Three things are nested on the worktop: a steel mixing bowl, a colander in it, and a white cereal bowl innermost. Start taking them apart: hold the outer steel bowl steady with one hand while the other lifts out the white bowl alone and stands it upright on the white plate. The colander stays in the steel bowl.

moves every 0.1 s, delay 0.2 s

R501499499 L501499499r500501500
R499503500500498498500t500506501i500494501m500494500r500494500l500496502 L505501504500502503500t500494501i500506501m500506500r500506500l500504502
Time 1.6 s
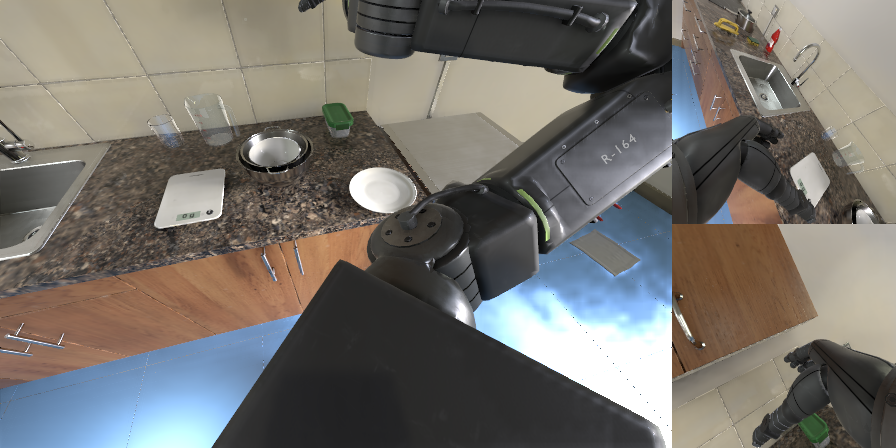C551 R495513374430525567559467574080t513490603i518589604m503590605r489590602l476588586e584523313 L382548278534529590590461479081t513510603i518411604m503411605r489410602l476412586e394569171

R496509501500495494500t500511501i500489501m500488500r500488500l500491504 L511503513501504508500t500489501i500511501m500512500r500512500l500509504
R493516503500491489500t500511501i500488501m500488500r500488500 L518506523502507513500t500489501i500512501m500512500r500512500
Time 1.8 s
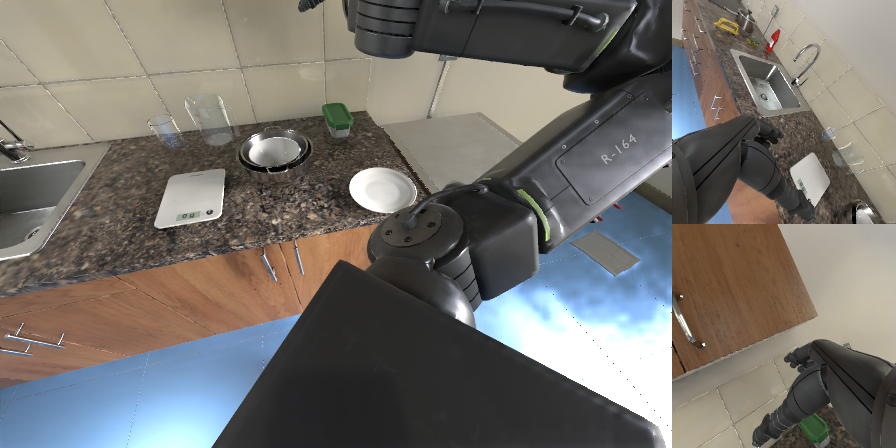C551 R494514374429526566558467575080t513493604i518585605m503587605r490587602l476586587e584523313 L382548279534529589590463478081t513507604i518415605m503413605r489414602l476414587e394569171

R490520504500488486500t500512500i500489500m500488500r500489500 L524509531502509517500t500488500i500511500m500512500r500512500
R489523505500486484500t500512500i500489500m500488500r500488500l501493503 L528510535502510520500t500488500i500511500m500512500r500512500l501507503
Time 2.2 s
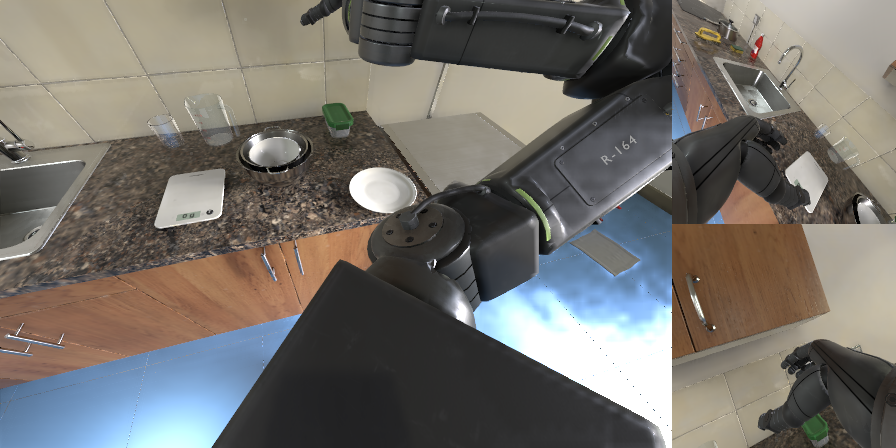C551 R491521376426537556541459581051t513507605i518571606m503571605r490571602l477577591e585524312 L390551289537535586593481468051t513493605i518429606m503429605r490429602l477423591e394571178

R488525504500485483500t500511500i500488500m500488500r500488500l500488500e499493496 L530511536503511521500t500489500i500512500m500512500r500512500l500512500
R488526504500485483500t500510500i500494500m500493500r500495500l500490500e497490497 L529511536503511521500t500490500i500506500m500505500r500505500l500510500
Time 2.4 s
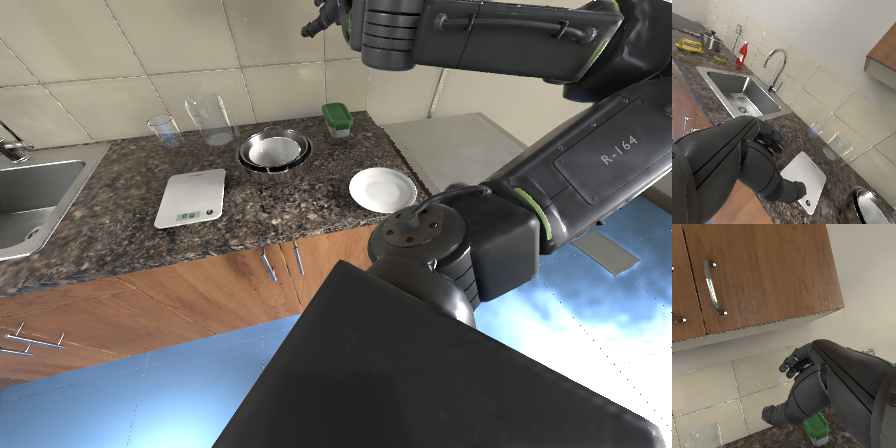C551 R488526376426544550530455584037t513515605i518564606m503564605r490564602l477566592e585525312 L395553295538538585592493462037t513486605i518436606m503436605r490436602l477434592e393573183

R489525504500485483500t500503500i500494500m500495500r500495500l500496500 L529511536503511521500t500497500i500506500m500505500r500505500l500504500
R489526504500485483500t500503500i500496500m500497500r500497500l500496500 L529511536502511521500t500497500i500504500m500504500r500503500l500504500
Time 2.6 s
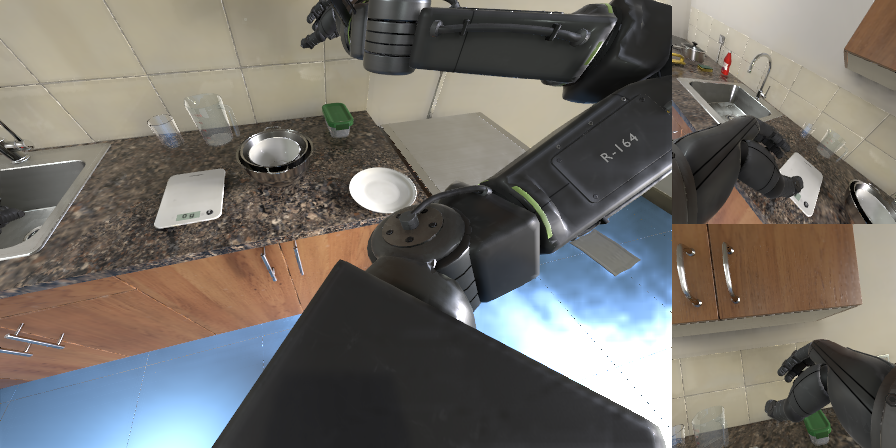C551 R487529377426550545521453586027t513519605i518559606m503559605r490559602l477562592e585523311 L399555300538540583591502458028t513481605i518441606m503441605r490441602l477438592e393574188

R489525504500486483500t500503499i500496499 L529512536502511521500t500497499i500504499m500502499
R488526504500486483500t501512497i500492498m500496499r500498500 L529512536502511521500t501487497i500508498m500504499l500502500
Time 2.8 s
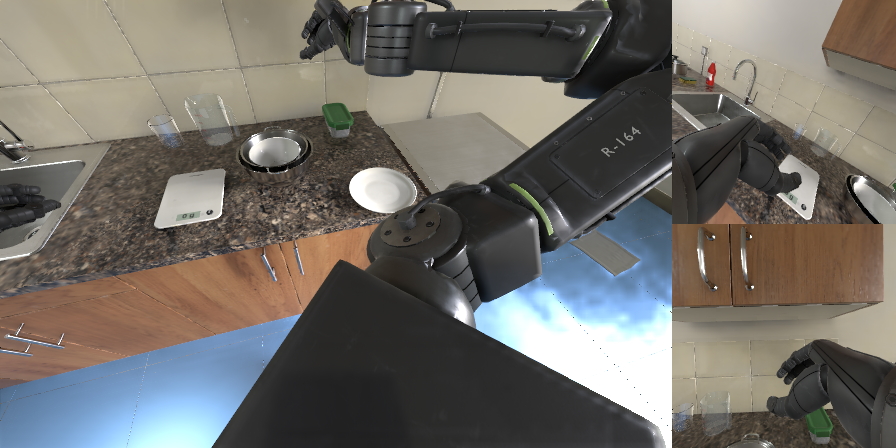C551 R485534378428557539508451587024t513520605i518557606m503557605r490558602l477560592e584521311 L403557306538544581587513452025t513480605i518443606m503442605r490442602l477440592e394575193

R488525504501486483500t500503499i500498499m500499499l500499500 L529512536503511521500t500498500i500502500m500501500
R488526503501485483500t501507498i500496499m500498499 L529512535503511521500t500493498i500504499m500503499
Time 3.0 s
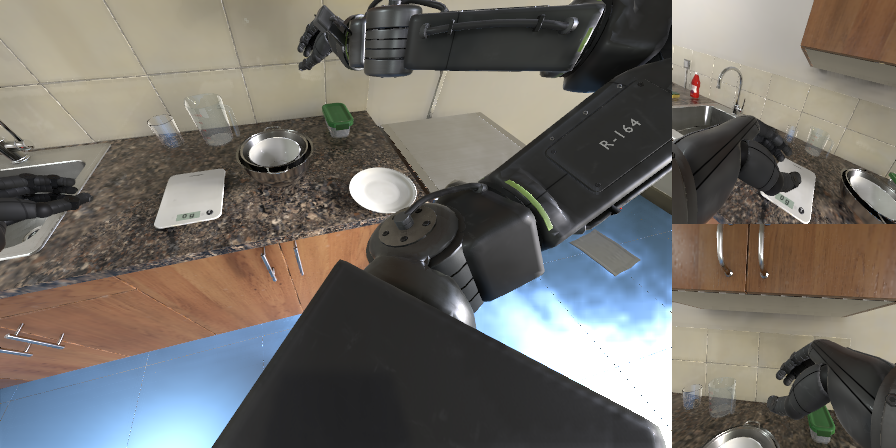C551 R482540379432566532494451587014t513527603i518552604m503555605r490556602l477558592e582519311 L409560314538549579579527445015t513473603i518448604m503445605r490444602l477442592e394576198

R489526503500485483500t499495501i500504501m500501500 L529513535503511521500t499505502i500496501m500499501
R489526503500485483500m500501501 L529513535503511521500t500504501
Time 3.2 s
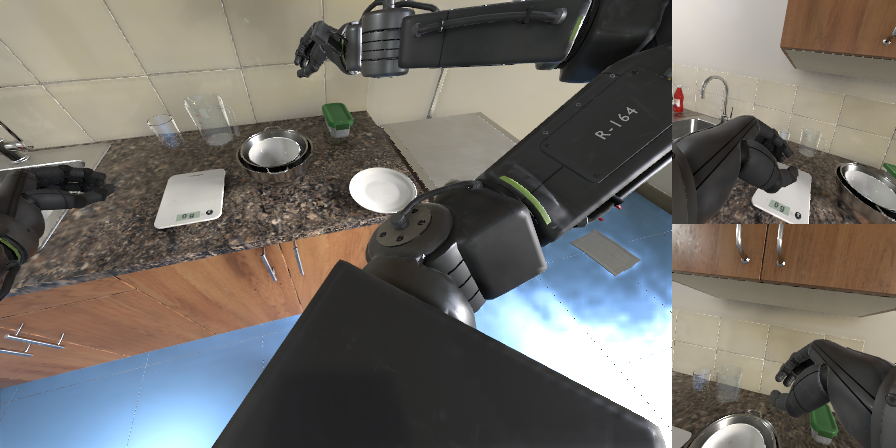C551 R481543379435571528484452586013t513527603i518552604m503555604r490556602l477558592e580515313 L413561319537551577574535442015t513473604i518448605m503445605r490444602l477442592e396576204

R489526503500485483500t499495502 L529513535503511521500t500505501
R489526503500485483500 L528513535503510521500
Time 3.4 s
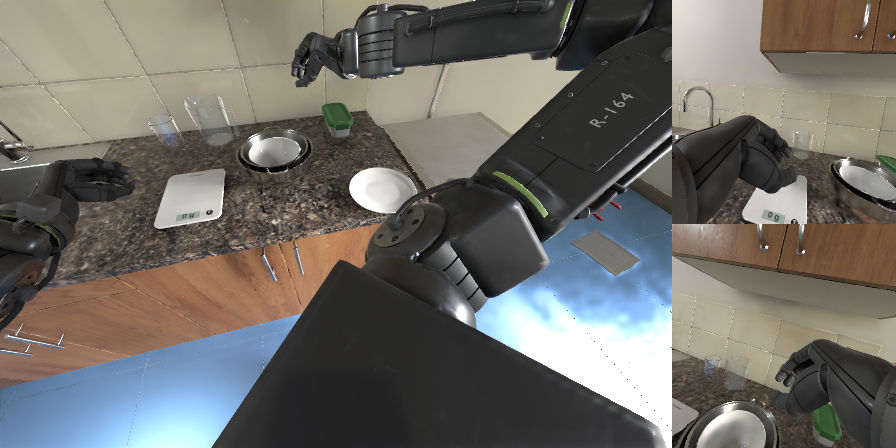C551 R479548380440577522472454584017t513525603i518554605m503555605r490556602l477558592e576511313 L418564325536555576565544438018t513475604i518446605m503445605r490444602l477442592e397576209

R489527503500486483500 L528514535502510521500
R489527503501486483500 L528515535502510521500
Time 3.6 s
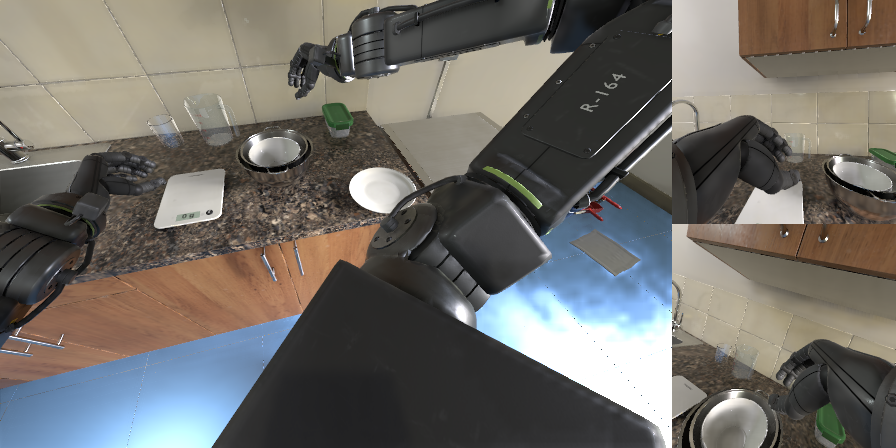C551 R477553380446583517460457581020t512523604i518555605m503556605r490556602l477558592e570505314 L422566331533558574555552435020t513477604i518445605m503444606r490444602l477442592e398576214

R489527502501486483500 L528515535502511521500
R490527502501485483500 L528516535503511521500
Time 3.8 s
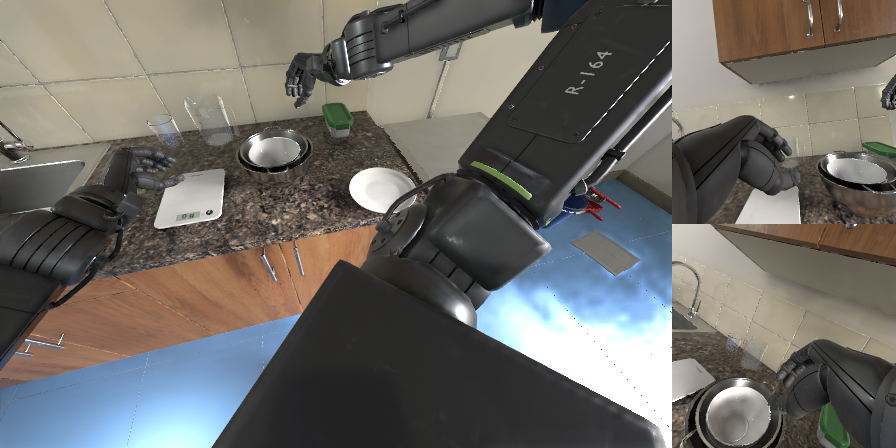C551 R476558381454588513450462578020t512523605i518555605m503556605r490556602l477558592e563500316 L427569337530561573544559432021t513477604i518444605m503444606r490444602l477442592e400575220

R490527502500485483500 L528516534503511521500e518493534
R490527502500485483500 L528517534503511521500e521497533
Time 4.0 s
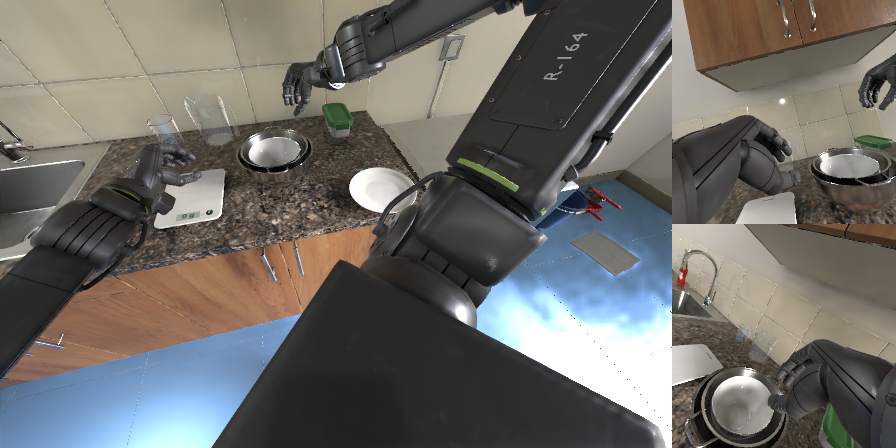C551 R474563382462592510440467573020t512523605i518555605m503556605r490556602l477558592e555496317 L432572343528564572532565431021t513477604i518444605m503444606r490444602l477442592e403573225

R490528501500486483500e453492514 L528517534502511521500e524496535
R491527501501486483500e461499516 L527517533502510521500
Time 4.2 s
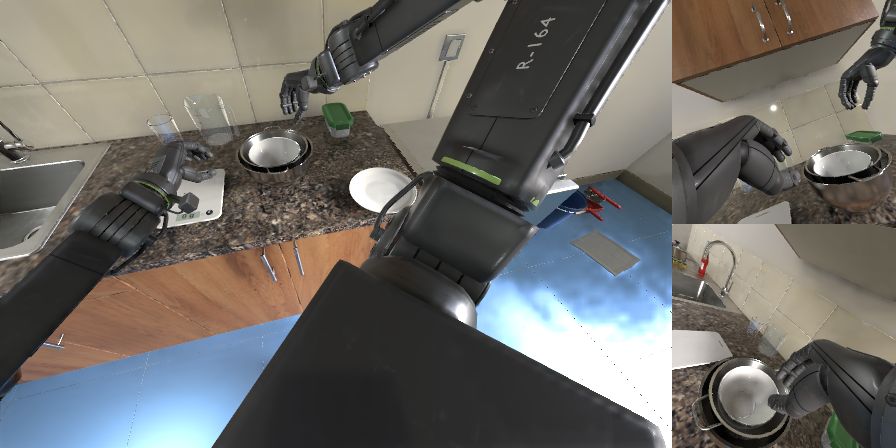C551 R472569382472596506429475566020t512523605i518555605m503556605r490556602l477558592e547493319 L438576351524566571516570430021t513477604i518444605m503444606r490444602l477442592e406572231

R492526501501487484500e468503517 L525517531502509519500
R494522501500489486500e473505515 L522515526502508517500
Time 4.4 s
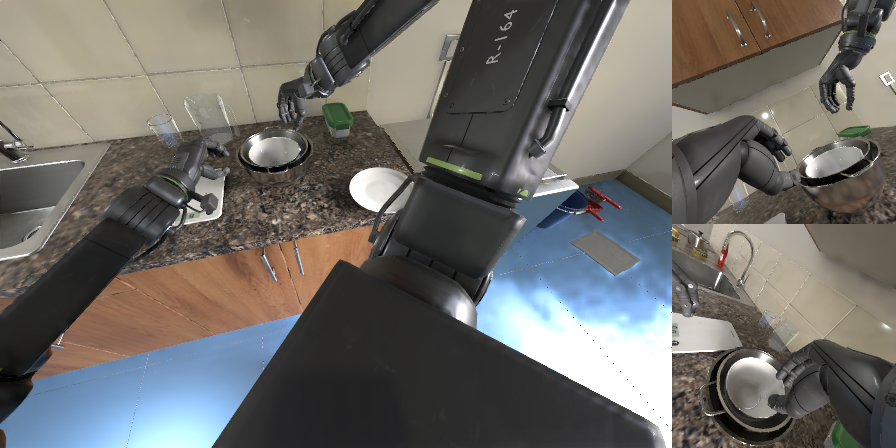C551 R471574382482598505422483559020t512523605i518555605m503556605r490556602l477558592e540492321 L442579356520568570503571430021t513477604i518444605m503444606r490444602l477442592e410571237

R495518500500491489500 L517512520502507514500e520492522
R496512499500494493500 L511508512501505509500e515496516
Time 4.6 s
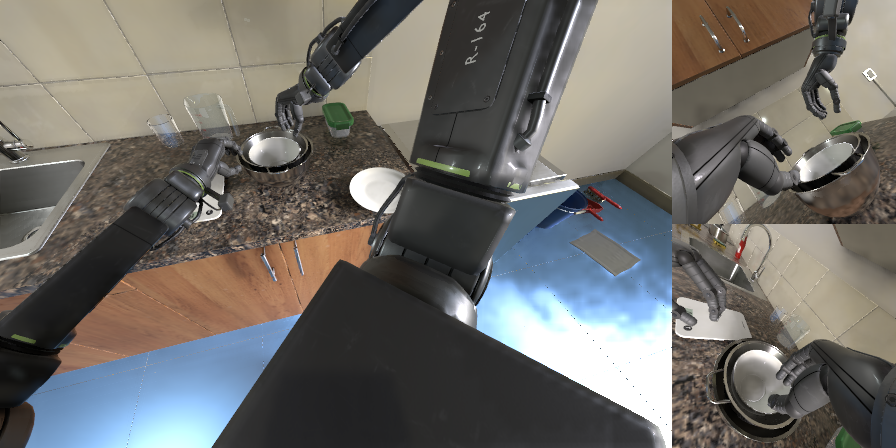C551 R470577383488599504418488555020t512523605i518555605m503556605r490556602l477558592e535493323 L445581360517569570495572431021t513477604i518444605m503444606r490444602l477442592e414569241

L506504505e509500508
Le505501505
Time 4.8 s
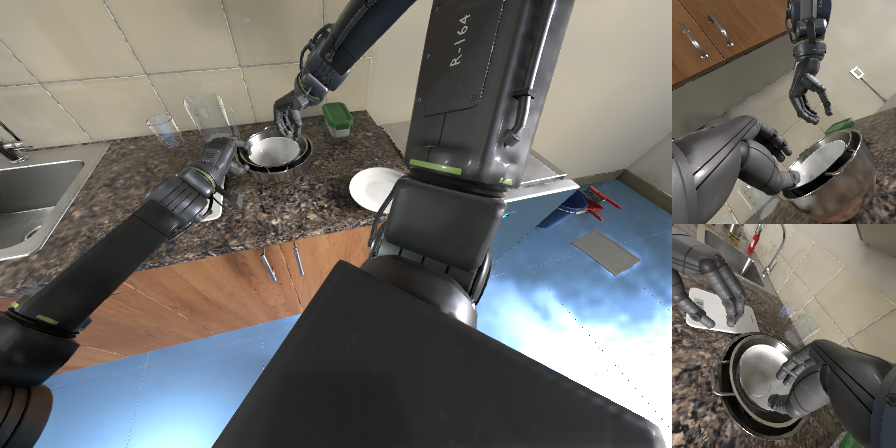C551 R469580383493600503415492552020t512523605i518555605m503556605r490556602l477558592e532493325 L447583363515569570487572432021t513477604i518444605m503444606r490444602l477442592e417569244

hold
R501499498
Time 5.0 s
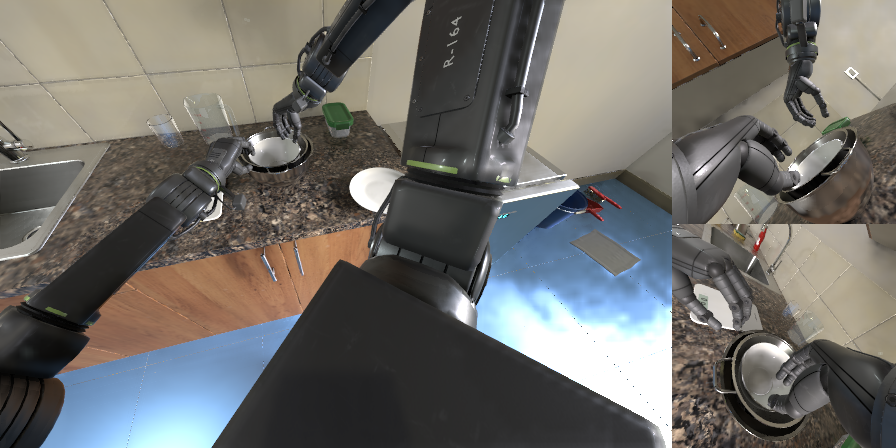C551 R469580383494600503414493551020t512523605i518555605m503556605r490556602l477558592e531493325 L448583364515570570486572432021t513477604i518444605m503444606r490444602l477442592e418569245

hold
hold
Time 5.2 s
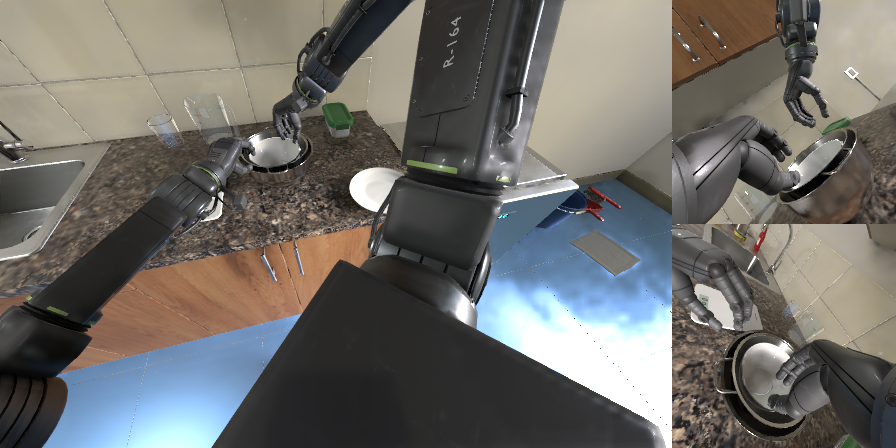C551 R469580383494600503414493551020t512523605i518555605m503556605r490556602l477558592e531494326 L448583364515570570486572432021t513477604i518444605m503444606r490444602l477442592e418569245

hold
R500498498 L501499497
R500497497 L501498497
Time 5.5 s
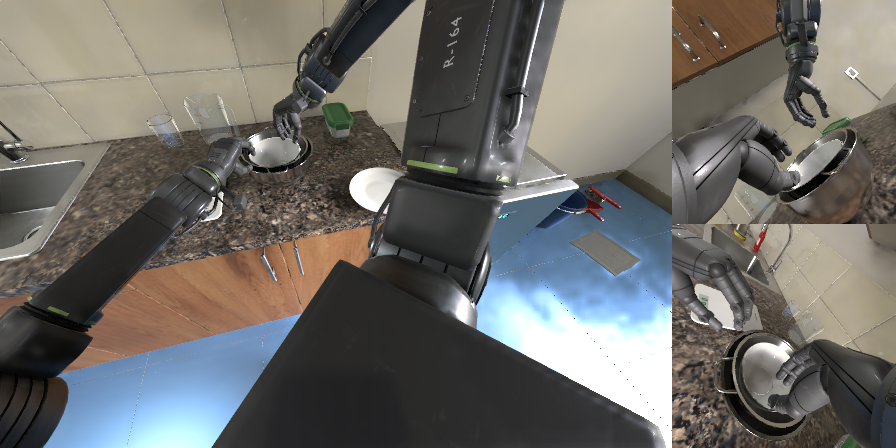C551 R469580383494600503414493551020t512523605i518555605m503556605r490556602l477558592e532494325 L448584364515570570486572432021t513477604i518444605m503444606r490444602l477442592e418569245

hold
hold
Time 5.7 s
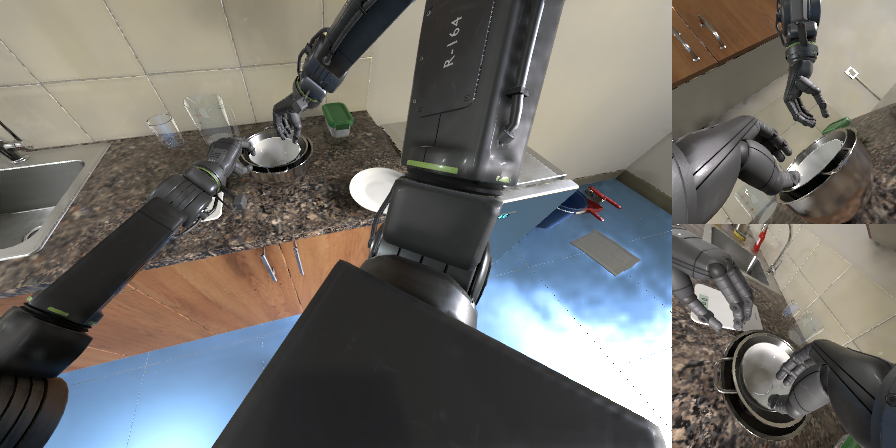C551 R469580383494600503414493551020t512523605i518555605m503556605r490556602l477558592e531493325 L448583363515570570486572432021t513477604i518444605m503444606r490444602l477442592e417569245

hold
L500501499
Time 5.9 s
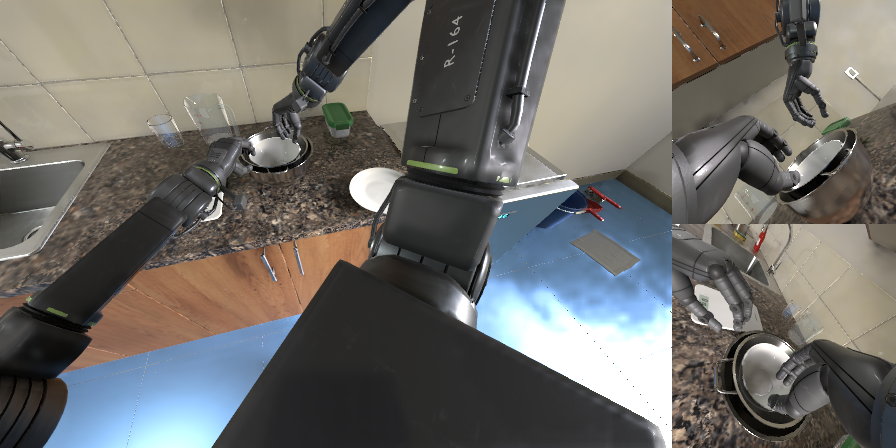C551 R469580383494600503414493551020t512523605i518555605m503556605r490556602l477558592e531493325 L448583363515570570486572432021t513477604i518444605m503444606r490444602l477442592e417569245

R500501499500499499500 L498508501
R499503500 L496516504501500501500
R498505501499500498500 L495522506
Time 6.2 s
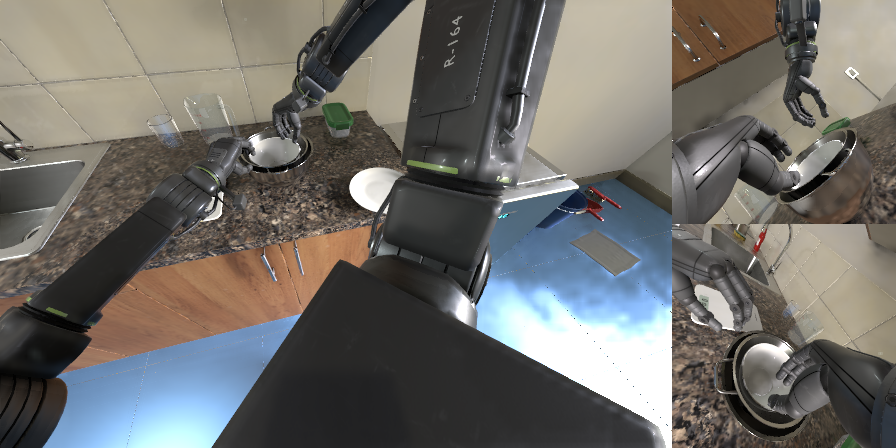C551 R469580383494600503414493551020t512523605i518555605m503556605r490556602l477558592e531493325 L448584363515570570486572432021t513477604i518444605m503444606r490444602l477442592e418569245

R497507502499500498500 L494524507
R497507502499500498500 L496521506
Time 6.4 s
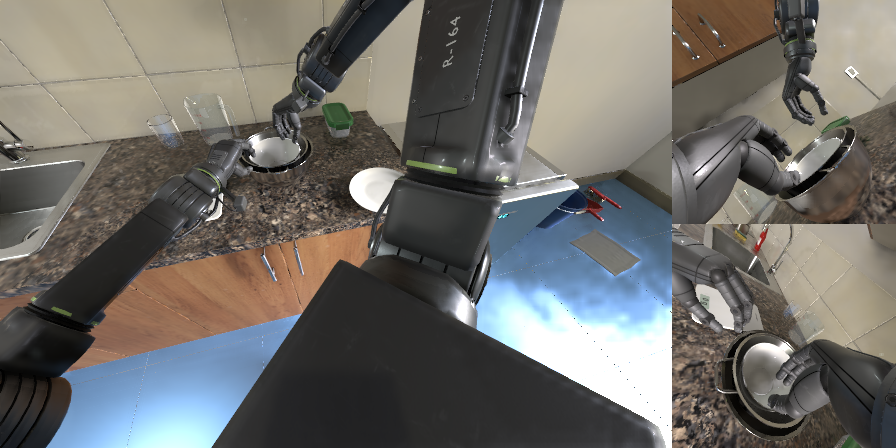C551 R469581383495600503414494550020t512523605i518555605m503556605r490556602l477558592e530494326 L446588365514569571486572432021t513477604i518444605m503444606r490444602l477442592e419571246

R497507502 L498518503
R497507501499500498500 L501514501
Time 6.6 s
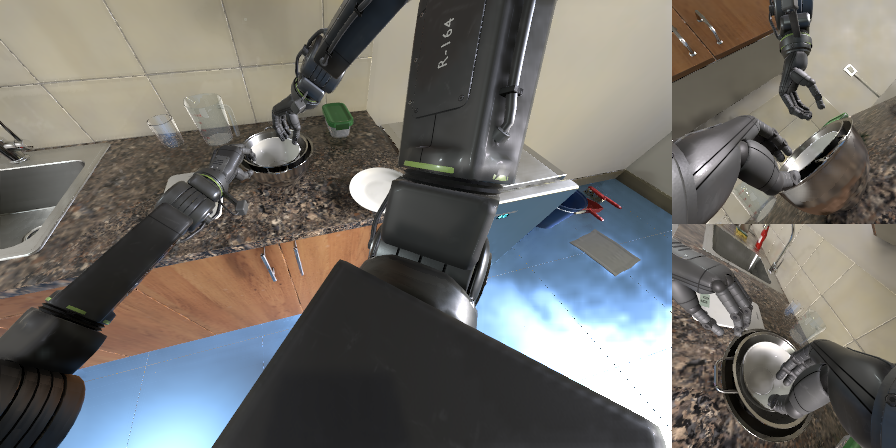C551 R468582383496600502414496550020t512523605i518555605m503556605r490556602l477558592e528494327 L445592366514569571485572432021t513477604i518444605m503444606r490444602l477442592e421572247

R497507501499500498500e493507508 L501511500
R497507501499500498500 L501508500
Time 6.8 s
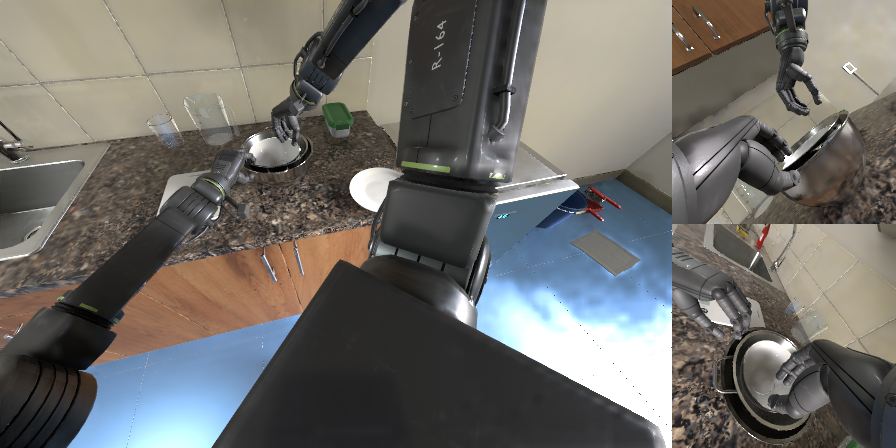C551 R468583384497600502414496550020t512523605i518555605m503556605r490556602l477558592e527495327 L445594367515569571485572432021t513477604i518444605m503444606r490444602l477442592e422574247

R497507502 L500506502
R497505501500500499500 L502505502
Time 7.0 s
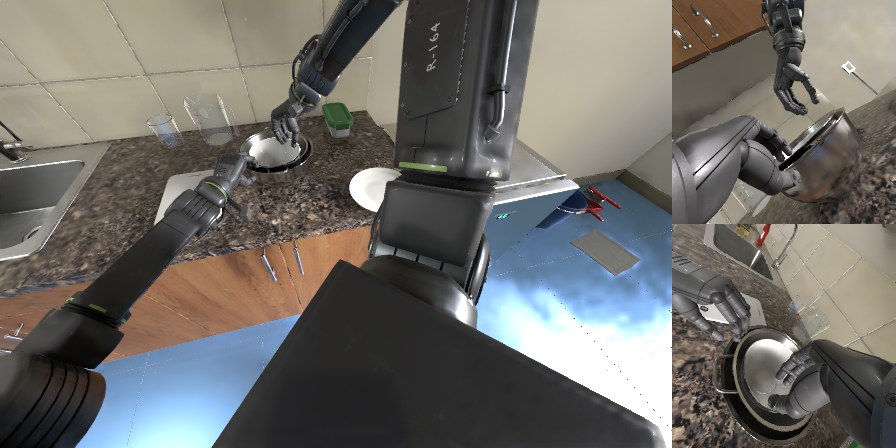C551 R467585384498600501414498550020t512523605i518555605m503556605r490556602l477558592e526496329 L445596367515569571486572432021t513477604i518444605m503444606r490444602l477442592e423575248

R498504501500500499500 L501505501
L501504499
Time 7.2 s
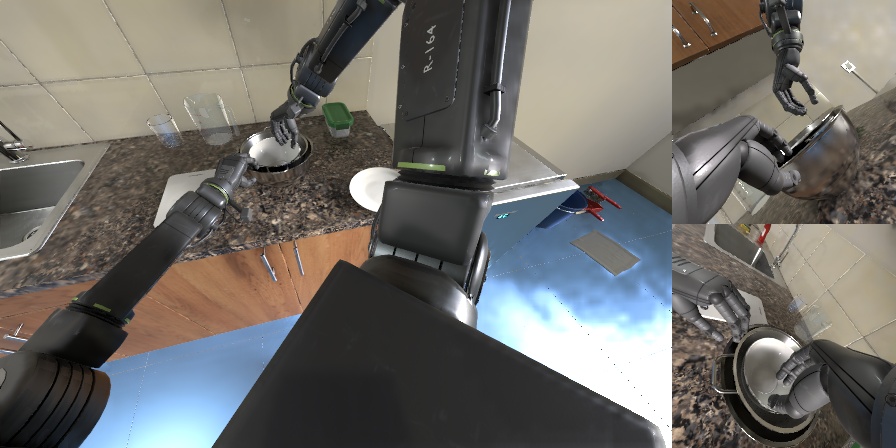C551 R467586385499600500414499550020t512523605i518555605m503556605r490556602l477558592e526496330 L445597368515569571485572432021t513477604i518444605m503444606r490444602l477442592e424575248

hold
hold
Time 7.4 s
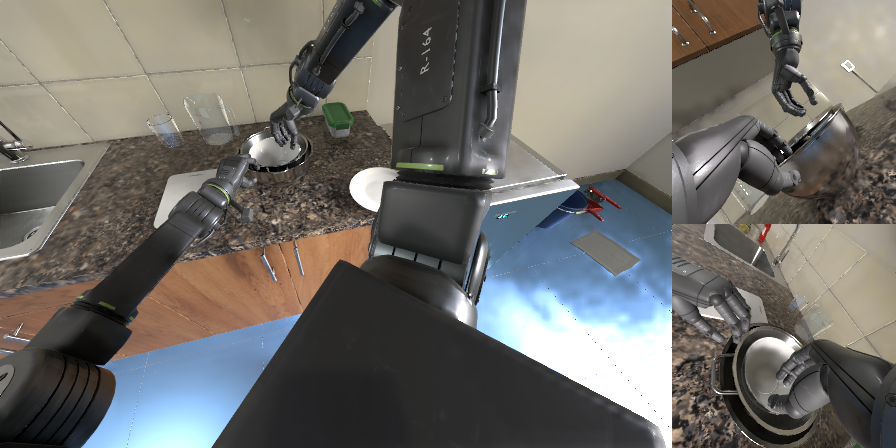C551 R466587385500600500414500550020t512523605i518555605m503556605r490556602l477558592e525497330 L446598368514569571485572432020t513477604i518444605m503445605r490444602l477442592e424575249

L501501499
hold
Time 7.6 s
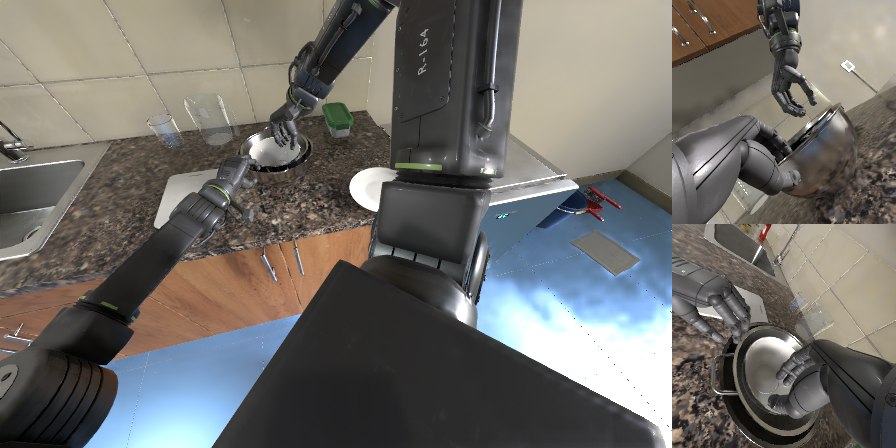C551 R466587385500600500414500550020t512523605i518555605m503556605r490556602l477558592e525497330 L446598368514569571485572433021t513477604i518444605m503444605r490444602l477442592e424575249

Lm500501499
R500501499500500499500 Lt500495500m500501500l500505500
R500504500499500498500 L501500499
R500507501 L501500500m500500501l500506500
